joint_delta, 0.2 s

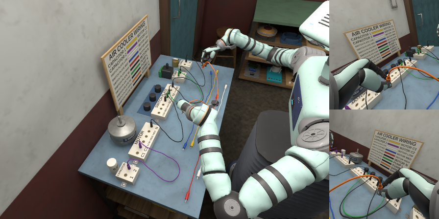R joints 23 60 6 113 101 -71 36, 521 -284 938, 10 51 -86, 94 24 24, 0, tips 12 35 104, 13 54 106, 6 37 53. L joints 59 60 -42 122 65 -60 82, 529 80 938, 9 -50 -86, -94 25 -24, 0, tips 12 -31 104, 13 -49 106, 6 -38 53. Torso joints 180. Base. Camera 390 660 1581, 25 -63 -74, -93 -36 -2

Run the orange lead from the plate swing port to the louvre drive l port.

R501498501500498502500501t501512495i502484495m500500500 L494497504499492512495499t502492497i501508497m500500500 B500500500
